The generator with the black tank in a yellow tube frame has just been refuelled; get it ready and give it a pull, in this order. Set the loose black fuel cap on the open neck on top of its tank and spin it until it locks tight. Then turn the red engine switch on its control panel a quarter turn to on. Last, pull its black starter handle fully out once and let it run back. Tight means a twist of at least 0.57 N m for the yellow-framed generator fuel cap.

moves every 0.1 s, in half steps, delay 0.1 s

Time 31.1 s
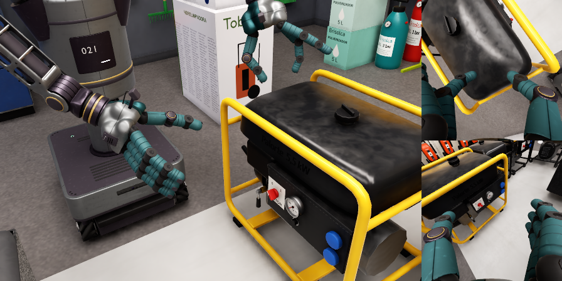C532 R477638452586549485476513404202t500381732i537616735m500616735r463616735e340502467 L549614541527590466405531507084t500558732i537336706m500445735r463336707e520459652

R537548498483508501500 L426530583481484503500e496550605
R536548496483506501500 L429536577481484503500e496552595
R539550494482504500500 L431546576480484504500e493562589
R542552491479502500500 L431558576478484505500e490584591
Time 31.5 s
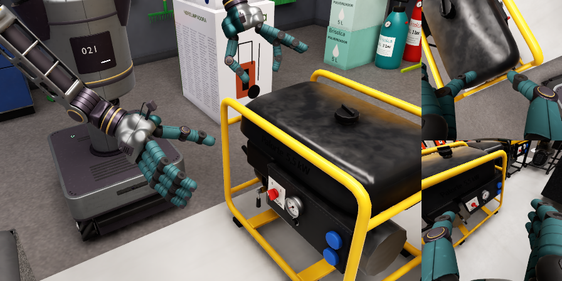C532 R484647451586547478474503403202t500381732i537616735m500616735r463616735e350509468 L537620554531586459405532494084t500558732i537336706m500445735r463336707e519467668

R545552491480500498500 L435574572478486505500e489604596
R544550490482500500500 L440584563475486505500e486616592
R544550487482498500500 L448594554474488506500e480624585
R548548486482496500500 L453600547474490509500e472626578
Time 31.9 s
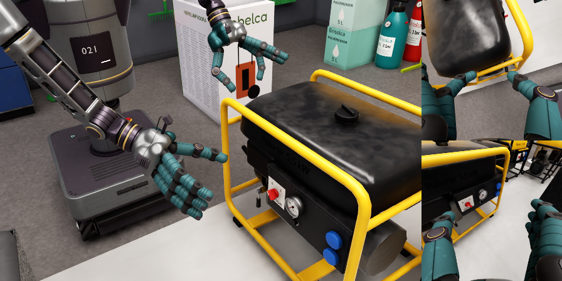C532 R494658449587542474476490403202t500381732i537616735m500616735r463616735e361523472 L526635567534579449406528480084t500558732i537336706m500445735r463336707e517486688

R546544483483494501500 L459604542475490511500
R546536483485492504500 L464606538475492513500e456622566
R543534483487492506500 L468610537473494515500e453616553
R540532479488494505500 L475608529474498516500e441616554
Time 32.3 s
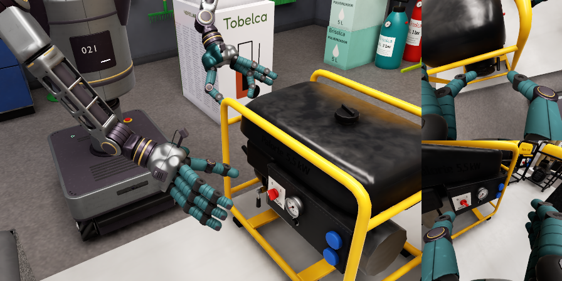C532 R504668446588540476483479404202t500381732i537616735m500616735r463616735e370536478 L519656574533570437406517470084t500558732i537336706m500445735r463336707e508513704

R537528485491494505500 L480602519479500518500e434618549
R531518484492494506500 L488588507480500517500e434612537
R525512487495494507500 L493572498483500514500e443598522
R518508490497496505500 L498554494491500511500e453578513
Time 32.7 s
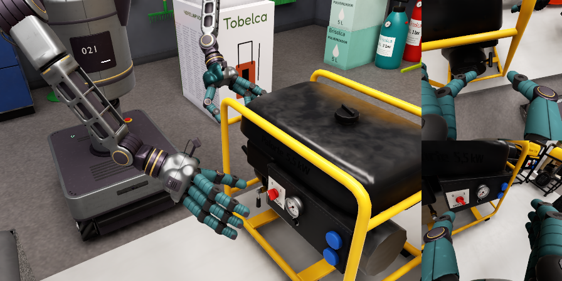C532 R511674443588542479490473404202t500381732i537616735m500616735r463616735e377544484 L515676576525562425405501470084t500558732i537336706m500445735r463336707e495536715

R512506493497498505500 L502536490494498508500e461564506
R512504493495498504500 L503530487492498506500e467556501
R515506493495498504500 L504534489494500505500e487546487
R516508492497496505500 L505538491494500505500
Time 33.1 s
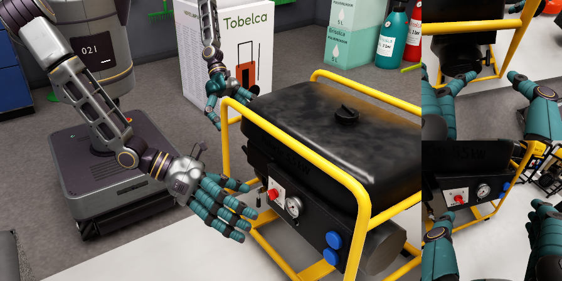C532 R515677442588544481494471405202t500381732i537616735m500616735r463616735e381547488 L515685573520558421405493471084t500558732i537336706m500445735r463336707e483554717

R516510492498496507500 L507534489494500505500
R510502494 L505518493
L502504499
hold
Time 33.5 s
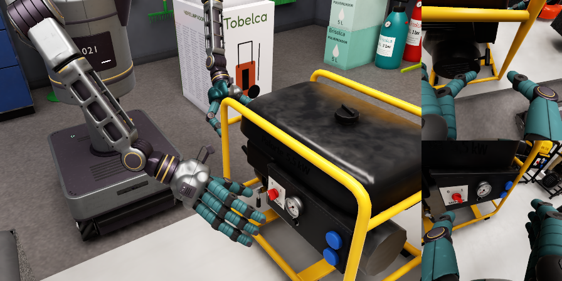C532 R518679441587547483497470405202t500381732i537616735m500616735r463616735e384548490 L516690571519555419405489471084t500558732i537336706m500445735r463336707e491554710

R497494500
hold
L498498501500500500500
R498494501 L497496500
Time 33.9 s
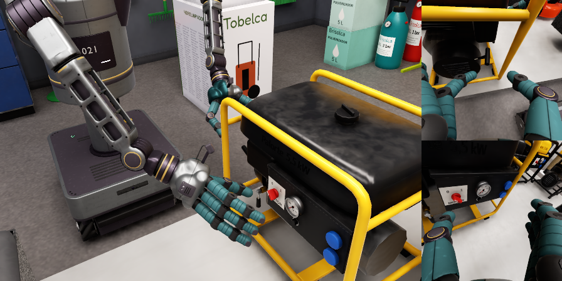C532 R517679440586547482497470405202t500381732i537616735m500616735r463616735e384548490 L516690571519556419405490471084t500558732i537336706m500445735r463336707e490554710

R498492501
hold
hold
hold
R517506504 Lt500497500m500504500
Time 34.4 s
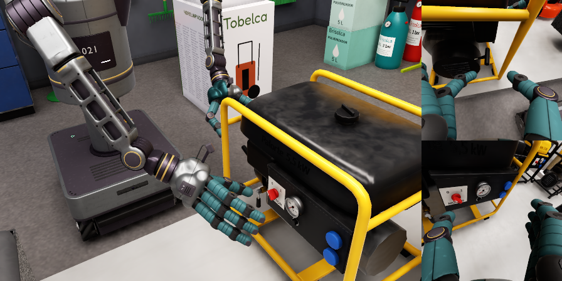C532 R517678440586547482497470405202t500381732i537616735m500616735r463616735e384548490 L516690571519556419405490471084t500558732i537336706m500445735r463336707e490554710

R535516507 Lt500491500m500509500
R544522513 Lt500488500m500512500
R542516509 Lt500488500m500513500
R537508510 Lt500488500m500512500
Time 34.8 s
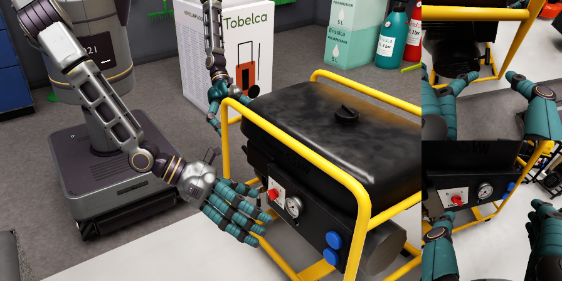C532 R524682442587547483498470405202t500381732i537617735m500617735r463617735e390556498 L516690571519556419405490471066t500549732i537336706m500455735r463336707e490554711

R533502511 Lt500495500m500506500
R526498512 Lt500495500m500504500
R519496510 Lt500498500m500504499
R511494507 Lt500493498i500506505m500512496r500506505
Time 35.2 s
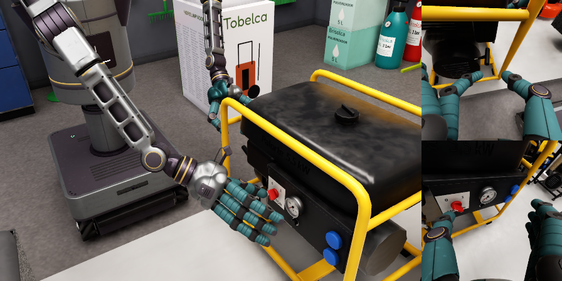C532 R531683444587547483497470405202t500381732i537617735m500617735r463617735e393560503 L516690571519556419405490471048t500541732i537336706m500464735r463336707e490554711

Lt500499500i500500501m500501500r500501500
Lt500495499i500503503m500506499r500503503
Lt500500501i500497498m500494502r500496497
hold
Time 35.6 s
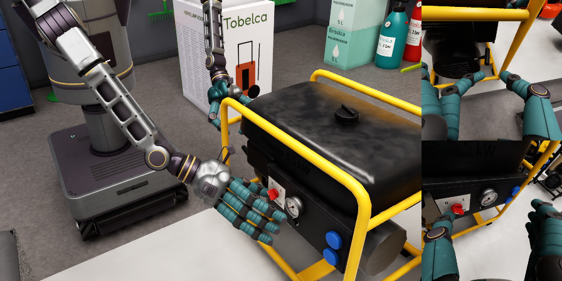C532 R532683444586547482497470405202t500381732i537617735m500617735r463617735e394560503 L516690571519556419405490471038t500537731i537338709m500471733r463338708e490554711

Lm500495501
hold
hold
R496494501 Li500498498
hold
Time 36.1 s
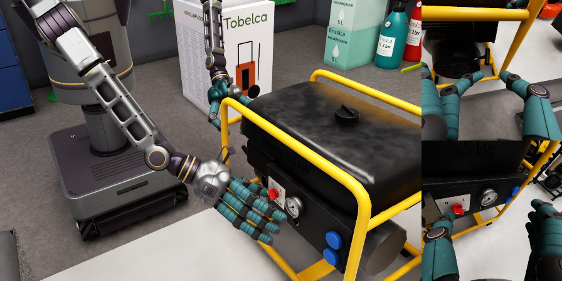C532 R532683444586547482497469405202t500381732i537617735m500617735r463617735e394560503 L516690571519556419405490471044t500538732i537337708m500465735r463335706e490554711

hold
Li500497497
R500492503
R501486502
R503480500
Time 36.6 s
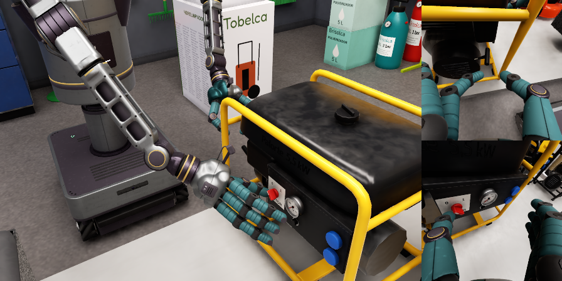C532 R532682445587547482497469405202t500381732i537617735m500617735r463617735e394559502 L516690571519556419405490471044t500538732i537339709m500465735r463335706e490554710

R500476497
R500474497502498499500
R502472493
R504474492
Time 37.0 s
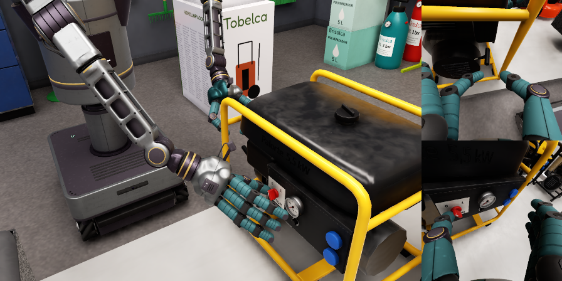C532 R533679444587547482497469405202t500379731i537617735m500617735r463617735e394557501 L516690571519556419405490471044t500538732i537339709m500465735r463335706e490554710

R505478491t500502501
R505484488
R506486485
R506490485t500503501
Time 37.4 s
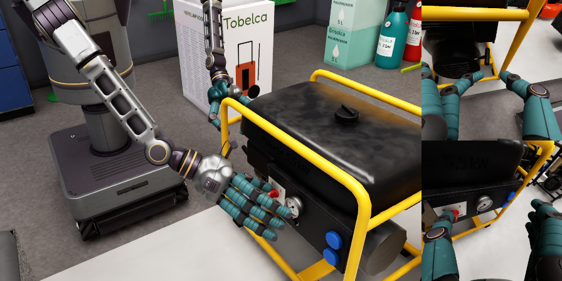C532 R534676441587547483498470405202t500379731i537617735m500617735r463617735e395555501 L516690571519556419405490471044t500538732i537339709m500465735r463335706e490554711

R505494488
R505496491t500504501
R505496491
Rt500504502
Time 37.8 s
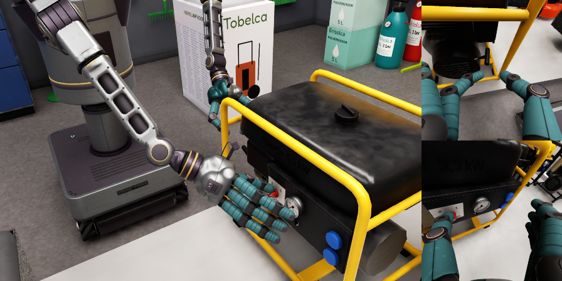C532 R535675439587547484499471404202t500379731i537617735m500617735r463617735e396558503 L516690571519556419405490471044t500538732i537339709m500465735r463335706e490554711

Rt500504502
hold
hold
R485492497t500504502 L512510480
R463484497 L524524460500498500500
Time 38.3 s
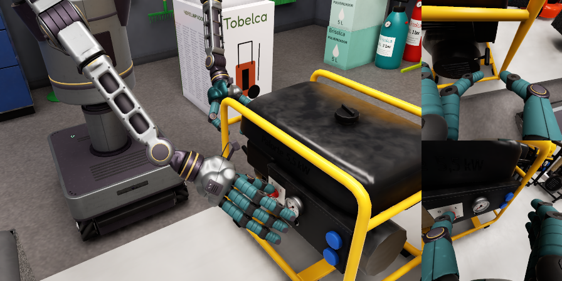C532 R535675439587547485499471404202t500380732i537617735m500617735r463617735e395557502 L516690571519556419405490471044t500538732i537339709m500465735r463335706e491555709

R441474497499504498500 L526530447e511546454
R427468506504502499500t500500499 L521530451
R417458510507502499500t500498499e442424431 L517526457
R412460511509500498500t500497499e444428442 L512524464
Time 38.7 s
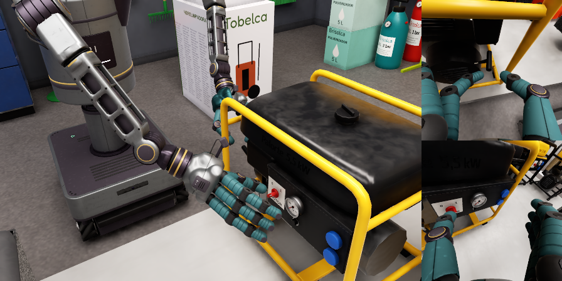C532 R523671438586547481494471405202t500383733i537617735m500617735r463617735e384541487 L521697560518555418405489471044t500538732i537339709m500465735r463335706e495562699

R418462511510500497500 L508518472
R427466512510498497500 L505514478
R438470510509498498500 L503506487
R445474509506498498500 L500500497502498499500
